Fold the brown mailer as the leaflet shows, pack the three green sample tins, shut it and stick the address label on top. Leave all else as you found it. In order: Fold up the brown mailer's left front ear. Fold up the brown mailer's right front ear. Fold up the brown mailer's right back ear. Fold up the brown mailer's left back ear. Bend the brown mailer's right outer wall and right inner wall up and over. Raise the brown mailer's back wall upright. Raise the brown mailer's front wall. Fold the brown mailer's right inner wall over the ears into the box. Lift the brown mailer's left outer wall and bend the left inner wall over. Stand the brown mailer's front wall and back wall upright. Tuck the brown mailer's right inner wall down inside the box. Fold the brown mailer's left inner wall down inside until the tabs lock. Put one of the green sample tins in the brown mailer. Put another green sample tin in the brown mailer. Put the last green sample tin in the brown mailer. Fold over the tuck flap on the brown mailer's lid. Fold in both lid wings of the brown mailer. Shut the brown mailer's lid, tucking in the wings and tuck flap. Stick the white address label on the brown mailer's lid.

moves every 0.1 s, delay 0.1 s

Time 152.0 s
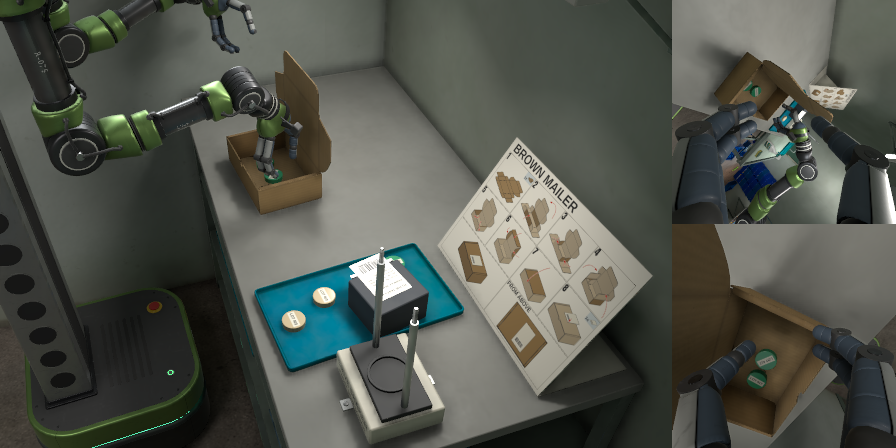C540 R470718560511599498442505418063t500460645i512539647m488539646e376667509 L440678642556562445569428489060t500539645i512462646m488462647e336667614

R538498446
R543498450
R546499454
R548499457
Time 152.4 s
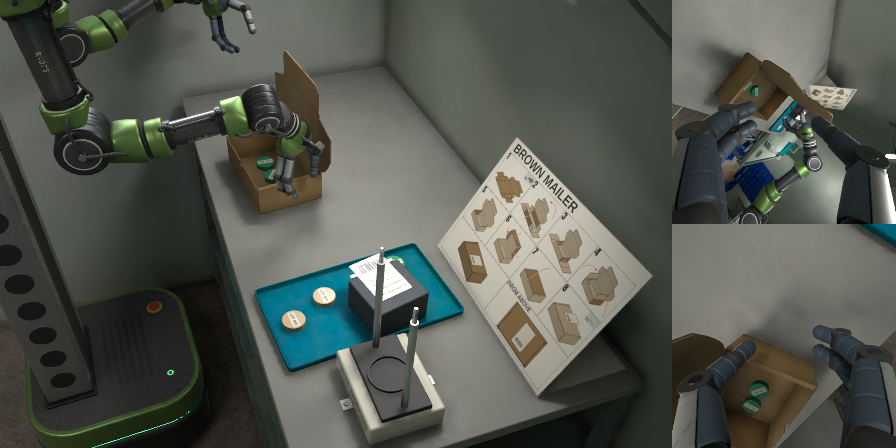C540 R483717542512599498442505419063t500460645i512539647m488539646e381667509 L440678642556562445569428489060t500539645i512462646m488462647e336667614

R549499460
R549498463
R549498465
R549498466
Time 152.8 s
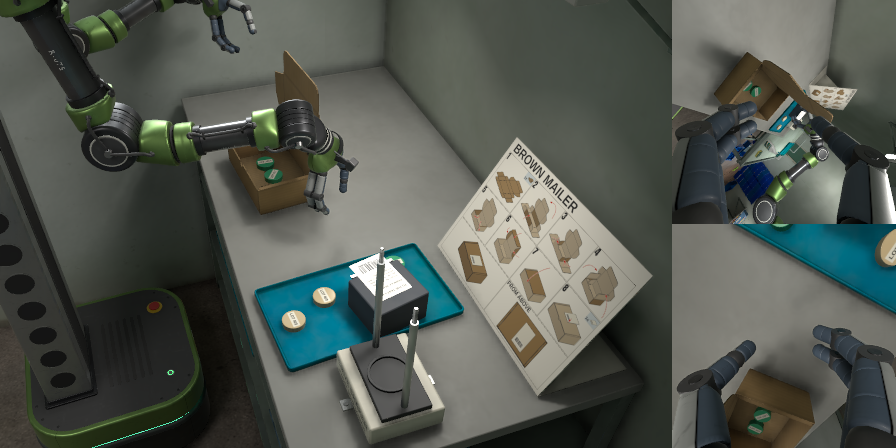C540 R500717528512599498442505419063t500460645i512539647m488539646e395665509 L440678642556562445569429489060t500539645i512462646m488462647e336667614

R549498466
R548498467499501500500
R545500469500504500500
R541502473500508500500
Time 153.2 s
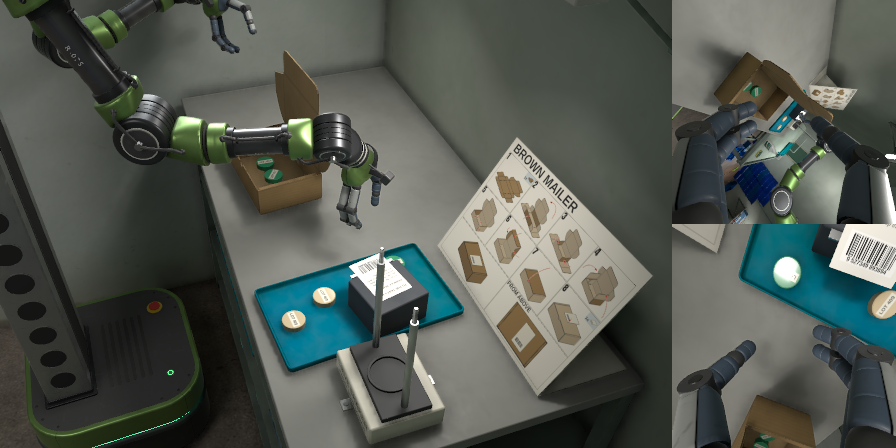C540 R518717517512599497441505419063t500460645i512539647m488539646e412659507 L440678642556562445569429489060t500539645i512462646m488462647e336667613

R532507479502517499500
R522512485503527499500
R512518490505536498500
R507520491506541498500
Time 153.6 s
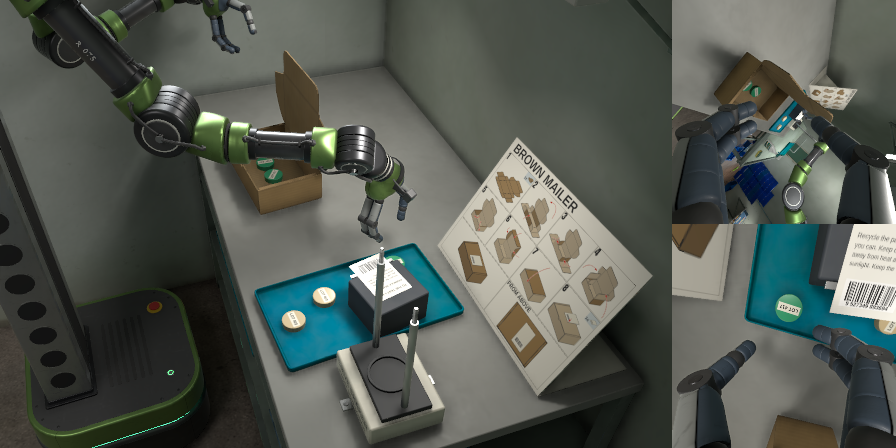C540 R528720510511599497425506435063t500460645i512539647m488539646e423653504 L440678641556562445569429489060t500539645i512462646m488462647e336667613

R506522485506543497500
R508520480506541497500
R507514484504528498500
R504506491502515498500
